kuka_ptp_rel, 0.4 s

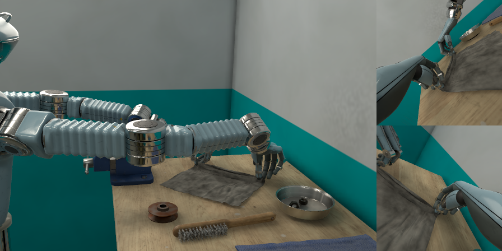R joints 51 85 -37 44 -59 53 135, 606 -614 30, 0 0 -100, 100 10 0, 0, tips 16 81 126, 24 92 127, 6 92 127, -11 90 123, -28 93 106. L joints 101 -4 -76 44 -110 22 -161, 594 -403 29, 13 -23 -97, -48 84 -26, 0, tips 15 -80 126, 25 -93 127, 6 -94 127, -11 -90 122, -28 -93 106. Torso joints 286. Camera -475 -1027 500, 81 51 -27, 54 -84 3

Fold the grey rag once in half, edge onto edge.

R: PTP_REL {A1 -0.21, A2 0.29, A3 0.09, A4 0.28, A5 0.16, A6 0.03, A7 0.08}
R: GRIP(0.3)
L: PTP_REL {A1 -5.90, A2 -2.60, A3 14.97, A4 -0.35, A5 -9.73, A6 7.31, A7 -7.41}
